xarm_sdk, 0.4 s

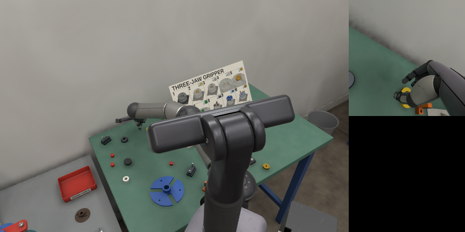R 629 -442 895, 0 0 -100, 51 -86 0, 11, tips 12 22 104, 13 56 106, 5 37 62, -9 34 55. Base. Camera -16 245 1721, 42 -65 -64, -86 -50 -5
arm.set_servo_cartesian([629.4, -442.4, 894.6, -180.0, 0.2, 30.9])
arm.set_gripper_position(121)
arm.move_thumb(12.3, 22.1, 104.4)
arm.move_index(12.6, 55.7, 105.7)
arm.move_middle(4.9, 36.7, 62.2)
arm.move_ring(-8.6, 33.6, 55.5)
base.move(0.0, 0.0, 0.0)

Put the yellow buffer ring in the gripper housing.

arm.set_servo_cartesian([617.7, -476.4, 900.5, -180.3, 0.0, 44.7])
arm.set_gripper_position(118)
arm.move_thumb(12.3, 22.4, 105.1)
arm.move_index(12.3, 56.1, 105.7)
arm.move_middle(4.9, 36.6, 62.2)
arm.move_ring(-8.6, 33.6, 55.6)
base.move(-0.1, 0.3, 0.0)
